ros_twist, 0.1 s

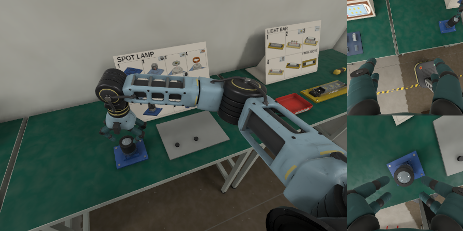R 508 -14 119, 8 4 -100, -43 -90 -8, 56, tips 19 -36 119, 19 36 119, -19 36 119, -19 -36 119. L 301 393 321, 40 -12 -91, -23 -97 3, 112, tips 19 66 131, 19 -66 131, -19 -66 131, -19 66 131. Base. Head -23 46. Camera 127 -29 582, 64 -27 -72, -39 -92 0

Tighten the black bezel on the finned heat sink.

right_twist: {linear: {x: -0.083, y: -0.042, z: 0.091}, angular: {x: 0.20, y: -0.36, z: 0.00}}
right_gripper: {position: 0.056}
right_thumb: {thumb_x: 0.000, thumb_y: 0.000, thumb_z: 0.000}
right_index: {index_x: 0.000, index_y: 0.000, index_z: 0.000}
right_middle: {middle_x: 0.000, middle_y: 0.000, middle_z: 0.000}
right_ring: {ring_x: 0.000, ring_y: 0.000, ring_z: 0.000}
left_twist: {linear: {x: 0.000, y: 0.000, z: 0.000}, angular: {x: 0.00, y: 0.00, z: 0.00}}
left_gripper: {position: 0.112}
left_thumb: {thumb_x: 0.000, thumb_y: 0.000, thumb_z: 0.000}
left_index: {index_x: 0.000, index_y: 0.000, index_z: 0.000}
left_middle: {middle_x: 0.000, middle_y: 0.000, middle_z: 0.000}
left_ring: {ring_x: 0.000, ring_y: 0.000, ring_z: 0.000}
cmd_vel: {linear: {x: 0.000, y: 0.000}, angular: {z: 0.00}}
head: {pan: 0.00, tilt: 0.00}
